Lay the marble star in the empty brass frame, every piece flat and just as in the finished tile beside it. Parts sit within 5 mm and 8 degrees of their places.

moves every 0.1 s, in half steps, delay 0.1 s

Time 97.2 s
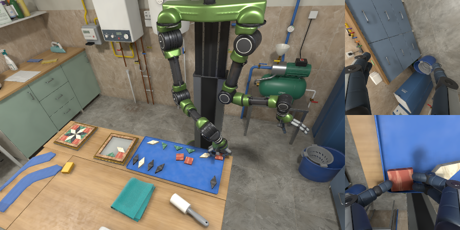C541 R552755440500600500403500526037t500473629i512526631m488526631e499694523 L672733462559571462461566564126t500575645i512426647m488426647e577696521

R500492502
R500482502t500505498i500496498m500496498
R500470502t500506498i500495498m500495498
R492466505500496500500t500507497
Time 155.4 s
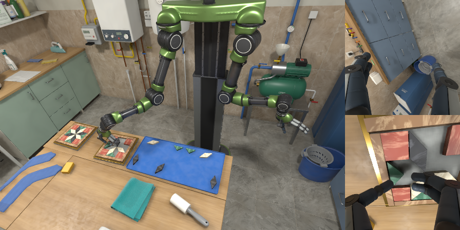C541 R369748473499600499596500471035t500474629i512525631m488525631e454687521 L672733462559571461461566564126t500575645i512426647m488426647e577696521

R618486432t500499500
R629492425500496498500
R631496421500496498500
R631500421
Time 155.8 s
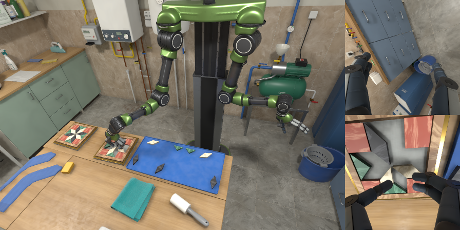C541 R388746461499600499596501473037t500473629i512526631m488526631e463691520 L672733462559571462461566564126t500575645i512426647m488426647e577696521

R629506423500496498500
R620514432
R602522441500496498500
R579526455
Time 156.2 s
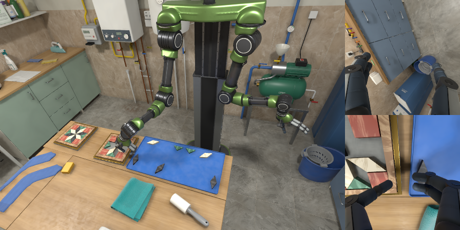C541 R408747449500600500597500475037t500472629i512526631m488527631e470692519 L672733462559571462461566564126t500575645i512426647m488426647e577696521

R554526468
R529522482
R514520493
R504514500
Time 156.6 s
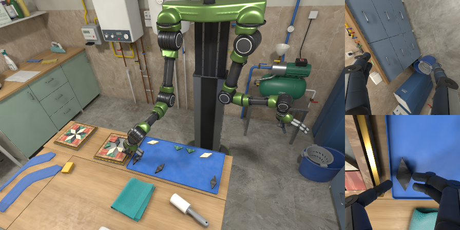C541 R417751444500600500597500476037t500472629i512526631m488527631e473692517 L672733462559571462461566564126t500575645i512426647m488426647e577696521

hold
hold
hold
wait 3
R498498502
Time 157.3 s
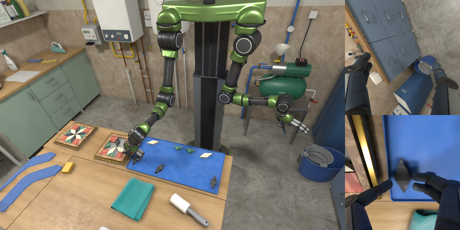C541 R417753444500600500597500476037t500472629i512526631m488527631e473692516 L672733462559571461461566564126t500575645i512426647m488426647e577696521

hold
hold
hold
R500508502
R502518502
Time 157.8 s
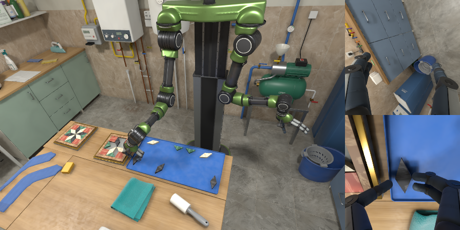C541 R417753444500600500597500476037t500472629i512526631m488527631e473692516 L672733462559571461461566564126t500575645i512426647m488426647e577696521

R502518504
hold
hold
R500500502
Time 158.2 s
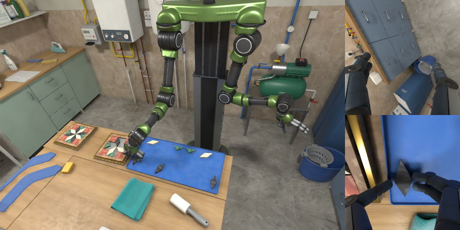C541 R417756444500600500597500476037t500472629i512526631m488527631e473692516 L672733462559571461461566564126t500575645i512426647m488426647e577696521

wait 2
Rt500505500i500495500m500495500
hold
Rt500505500i500495500m500495500
Rt500505500i500495500m500495500
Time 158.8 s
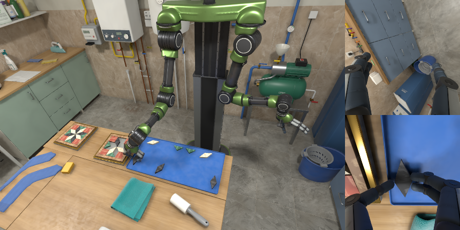C541 R417756444500600500597500476028t500477629i512522631m488522631e473692516 L672733462559571461461566564126t500575645i512426647m488426647e577696521

Rt500505500i500495500m500495500
Rt500500501i500495500m500498500
Rt500502499i500498499m500498499
Rt500505497i500496497m500496497
